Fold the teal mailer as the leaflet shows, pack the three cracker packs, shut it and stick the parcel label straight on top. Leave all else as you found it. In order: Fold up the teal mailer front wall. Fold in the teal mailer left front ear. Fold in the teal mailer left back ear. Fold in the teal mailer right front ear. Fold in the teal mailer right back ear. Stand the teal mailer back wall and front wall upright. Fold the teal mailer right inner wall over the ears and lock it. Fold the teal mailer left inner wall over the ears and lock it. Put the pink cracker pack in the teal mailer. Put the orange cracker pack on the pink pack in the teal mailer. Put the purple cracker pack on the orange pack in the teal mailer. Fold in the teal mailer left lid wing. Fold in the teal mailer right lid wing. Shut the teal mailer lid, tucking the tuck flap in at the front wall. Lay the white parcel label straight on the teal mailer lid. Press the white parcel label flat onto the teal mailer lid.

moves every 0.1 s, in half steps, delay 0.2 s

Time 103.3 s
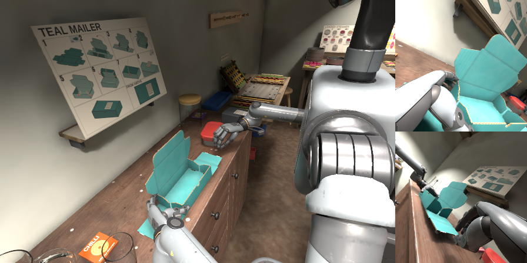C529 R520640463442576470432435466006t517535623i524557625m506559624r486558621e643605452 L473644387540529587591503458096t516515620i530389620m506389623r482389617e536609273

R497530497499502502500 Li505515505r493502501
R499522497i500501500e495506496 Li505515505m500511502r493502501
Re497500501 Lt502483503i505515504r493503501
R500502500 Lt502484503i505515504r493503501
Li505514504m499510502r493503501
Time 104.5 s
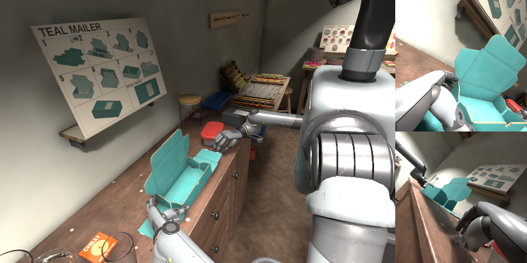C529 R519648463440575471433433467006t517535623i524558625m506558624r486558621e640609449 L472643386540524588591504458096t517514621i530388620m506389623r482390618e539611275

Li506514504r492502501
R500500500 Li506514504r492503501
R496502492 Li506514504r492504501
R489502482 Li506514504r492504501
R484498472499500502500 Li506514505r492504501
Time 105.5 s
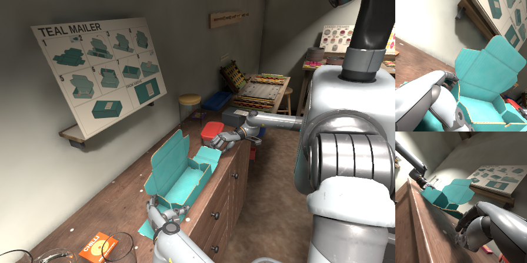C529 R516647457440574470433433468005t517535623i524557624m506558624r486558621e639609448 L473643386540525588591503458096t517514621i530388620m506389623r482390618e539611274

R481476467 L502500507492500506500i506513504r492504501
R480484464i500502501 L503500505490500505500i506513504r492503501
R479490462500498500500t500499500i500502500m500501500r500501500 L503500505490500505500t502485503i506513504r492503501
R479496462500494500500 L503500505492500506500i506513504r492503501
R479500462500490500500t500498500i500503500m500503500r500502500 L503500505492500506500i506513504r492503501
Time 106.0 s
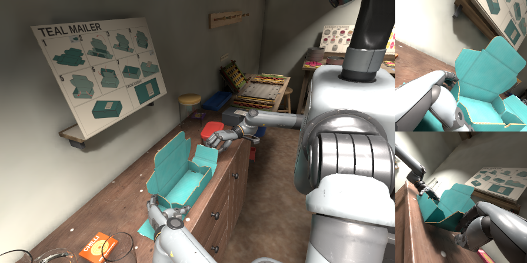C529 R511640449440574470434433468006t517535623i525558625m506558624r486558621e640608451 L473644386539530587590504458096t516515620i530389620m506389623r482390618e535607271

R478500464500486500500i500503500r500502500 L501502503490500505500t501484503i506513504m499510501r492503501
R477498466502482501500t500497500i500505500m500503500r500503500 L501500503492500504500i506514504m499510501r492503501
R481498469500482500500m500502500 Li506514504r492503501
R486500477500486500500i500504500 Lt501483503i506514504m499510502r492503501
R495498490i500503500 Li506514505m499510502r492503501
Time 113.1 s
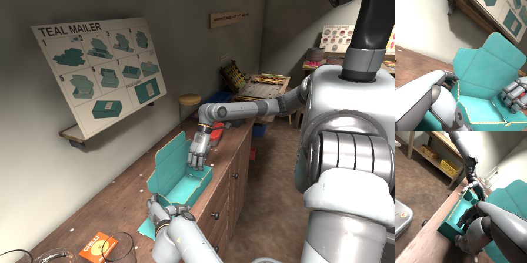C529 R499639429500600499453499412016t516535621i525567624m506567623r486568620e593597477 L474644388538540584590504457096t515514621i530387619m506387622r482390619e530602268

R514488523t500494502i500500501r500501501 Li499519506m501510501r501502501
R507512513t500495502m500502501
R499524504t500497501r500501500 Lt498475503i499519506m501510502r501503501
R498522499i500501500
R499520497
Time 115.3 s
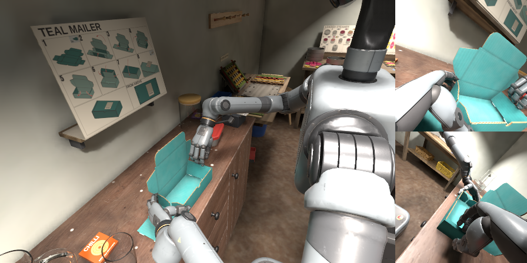C529 R501636433495600493451492413032t517526624i526580627m506568626r486568621e598596479 L474644387538540584591503458096t515514621i530387619m506388622r482390619e530602268

R501514490477504514500t500495500i499493499m500515502r500504500
R497512484482502509500i500497499m500517503
R492506485487502507500t500499500i500497499m500502499r500501500
R492504487490502505500t500496500i500501499m500498498r500504500
R492504485490502505500t500499500i500500499m500494498r500501500
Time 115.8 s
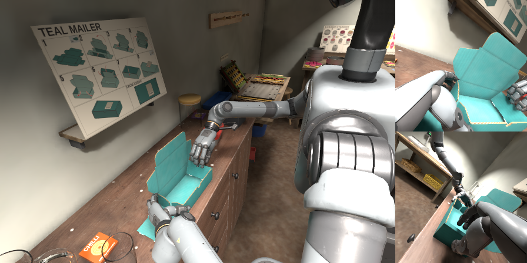C529 R501638431483595474451469419036t517523624i526574625m506577627r485571621e606601474 L474644387538540583590504457096t514514621i530387619m506388622r482390619e530602268

R493502487t500494500i501506500m500501499r499506500
R495502490497500501500t500499500i500501500m500499499r500501500
R494500492t500494500i501506501m500505500r499506500
R495500494t500499500i500501500m500501500r500501500
R497500495t500494500i501506500m500505500r499506500
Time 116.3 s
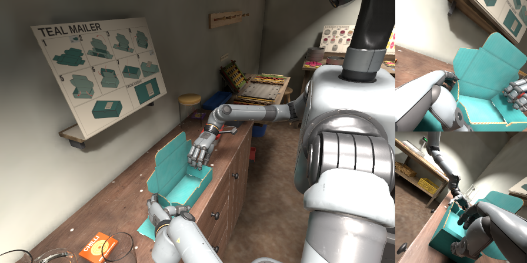C529 R498638426479592466451460422042t517518624i526576624m506576625r485576621e606604472 L474644387538540583590504457096t514514621i530387619m506388622r482390619e530602268

R497500495t499500500i500501500m500501500r500501500
R495498494503500499500t500495500i500505500m500505500r500505500
R495498494t500499500i500501500m500502500r500501500
R495500494t500494500i500505500m500505500r500505500
R495500494t500497500i500501500m500502500r500502500
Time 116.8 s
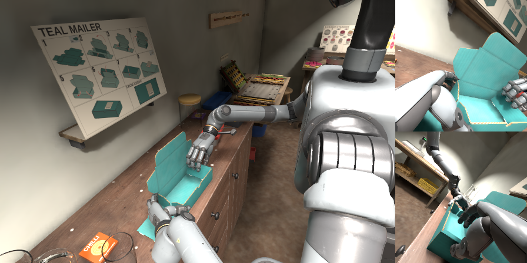C529 R497638425479592467451461422050t516514624i527580625m506580625r484580621e604604472 L474644387538540583590504457096t514514621i530387619m506388622r482390619e530602268

R495500494t500494500i500505500m500505500r500505500
R497500495503500499500t500492500i501506500m500506500r499506500
R499500497t500492500
Rt500496500
Rt500501500
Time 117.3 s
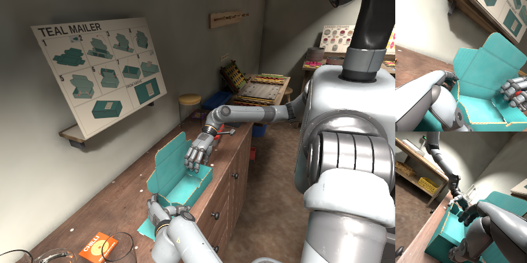C529 R496638423480592468451462422065t516505624i527586625m506587625r484587621e603604472 L474644387538540583590504457096t514514621i530387619m506388622r482390619e530602268

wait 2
Ri500502500
Rt500496500i501506500m500503500r501492499
Rt500490499i501510500m500509500r502473490
Rt500486499i501510500m500514500r503455468
Rt501488498i501510499m500514500r503460455
Ri501507499r501479461
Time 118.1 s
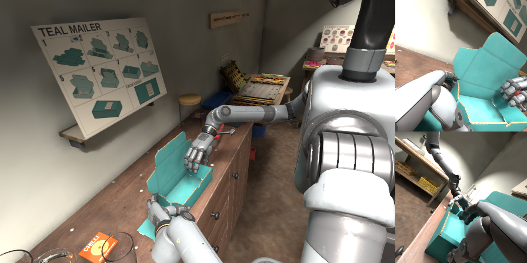C529 R496638423480593468451462422075t516501624i528593625m506591625r484585620e603604472 L474644387538540583590504457096t514514621i530387619m506388622r482390619e530602268

Rr500494479
Rt500499500r500498492
Rr500500495
hold
Ri500501500
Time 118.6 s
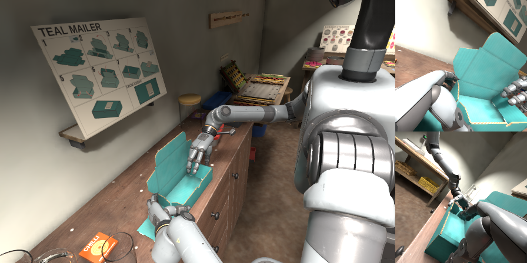C529 R496638423480593468451462422096t517487622i529605624m506607625r487539571e603604472 L474644387538540583590504457096t514514621i530387619m506388622r482390619e530602268

Rt500503501i500499500m500499500r500500499
Rt500507502i500496501m500496500r500500498
R499502502503500499500t500501500i500498501m500500499r500500499
Rt500507502i500495502m500496501
R500502500503498499500t499501500i500498500m500498500r500500501
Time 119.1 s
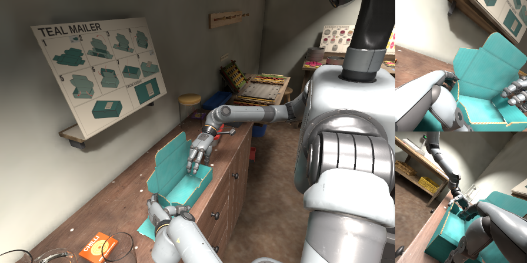C529 R496638423480593468451463421096t517491623i529602625m506605625r487540566e603604472 L474644387538540583590504457096t514514621i530387619m506388622r482390619e530602268

R500500500503498497500t500505501i500499500m500498500
R499500502t500512502i500497501m500496500r500500499
R499502502503498499500t500502500i500497500m500496500r500501500
R502502501503498499500t500501499i500497499m500495500r500500501
R502502501503500499500t500498499i500499499m500496500r500500501
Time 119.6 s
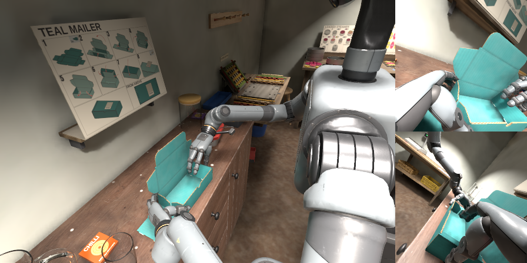C529 R496638424482594470451466420084t517500625i528599626m506601625r487540566e602603472 L474644387538540583590504457096t514514621i530387619m506388622r482390619e530602268

R500502500503500499500t500501499i500496498m500495500 Lt498476504i499519506m501509501r501502501
R500502500503498499500t500503500i500499499m500495500
R499502502503498499500t500504500i500496500m500495500
R499502502503500499500m500499500
R500500500503500497500t500512501i500493501m500495500r500500498
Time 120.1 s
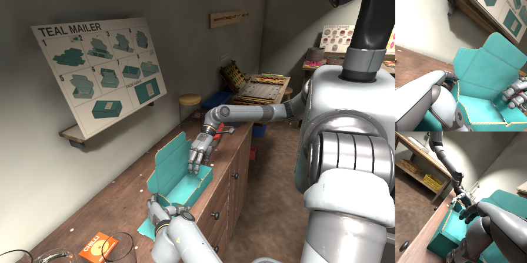C529 R497639424484595473452468418076t517500624i528594625m506594625r487540567e601603473 L473644387538540583590504457096t514514620i530387619m506388622r482390619e530602268

R502500501t500501500i500498500m500497500r500500499
R501502503503498499500t500502500i500497500m500495500r500500501
R499502502503498499500t500500499i500498499m500495500r500500501
R500502500505498497500m500495500
R500504500508500496500t500503500i500496500m500495500
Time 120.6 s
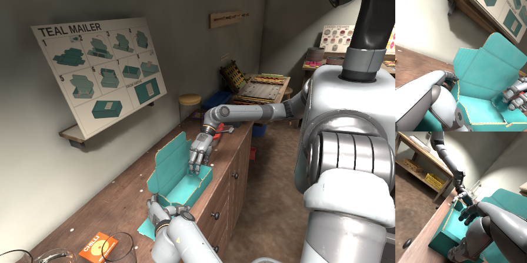C529 R497639424486596475452471417066t517506624i527589625m506588625r487540567e600602473 L473644387538540583590504457096t514514620i530387620m506388622r482390619e530602268

R502506501508500496500t500504500i499495500m500495500
R501506503508498496500t500504500i499495500m500495500
R499506502510498495500t500504500i500495500m500495500
R499510502513498492500t500504500i500495500m500496500
R497516501516498490500t500504500i500495500m500497500
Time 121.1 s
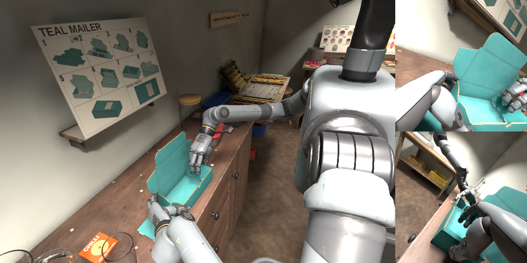C529 R497640424489597480452477415055t517510624i527583625m506581625r487540567e599601474 L473644387538540583590504457096t514514620i530387620m506388622r482390619e530602268

R496520501518500489500t500504500i500496500m500497500
R497518501514500494500t499504500i500495500m500496500 Lt499475504i499517505m501508501r501502501
R501510503504498499500t499504500i500495500m500496500
R505504504497498501500t500504500i500495500m500495500
R505502504496498501500t500505500i500496500m500496500
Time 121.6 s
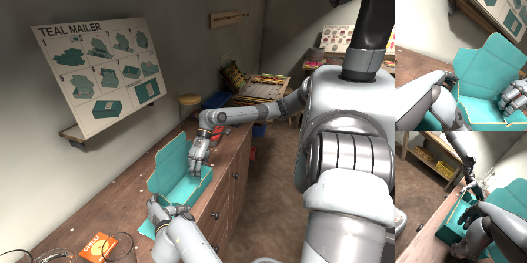C529 R497645425497600494451493413043t517516624i526576625m506575625r487540567e593600475 L473644387538540583590504457096t514514620i530387620m506388622r482390619e530602268

R505502504496498501500t500505500i500495500m500495500 Lt499474504i499518506r501503501
R505502504495498503500t500505500i500495500m500495500
R505502504497498503500t500505500i500495500m500494500
R505502504497498503500t500505500i500495500
R505502506495498503500t500505500i500495500m500495500
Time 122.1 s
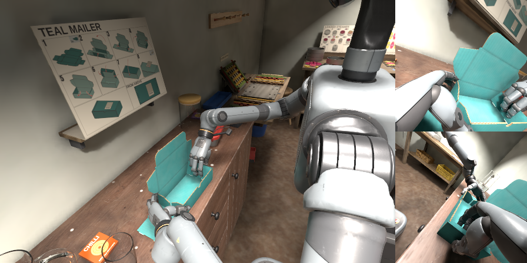C529 R498646426495599490454489412028t517523624i525567625m506567625r487540567e595600475 L473644387538540583590504457096t515514620i530387619m506388622r482390619e530602268

R506504506496498501500t500505500i500495500m500499500 Lt499476503i499518505m501508501r501502501
R507504504496498501500t500505500i500500499
R507502504496498501500t500506499
R507504504496496501500t501508498i499493498m500494498r500500499
R507504504497496503500t502519494i499485497m500487495r500500497 Lt499476504i499519506m501510502r501504501
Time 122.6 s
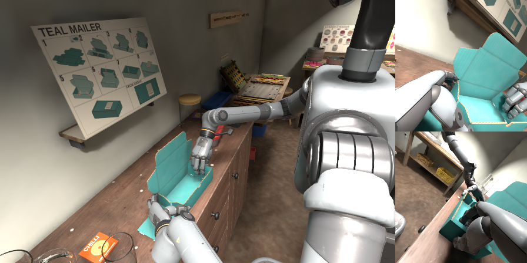C529 R500646427493599486456485412018t517530624i525565625m506565625r487540567e597600475 L474644388538540583590504457096t515513621i530387619m506388622r482389619e530602268

R505504504497498501500t504528488i498480494m500482492
Rt504527488r500500497
Rt504526488i499486494m500489495r500500497 Li499519506m501509502r501502501
Rr500500497
Rr500500497 Lt498475504i499517505m501508501r501502500
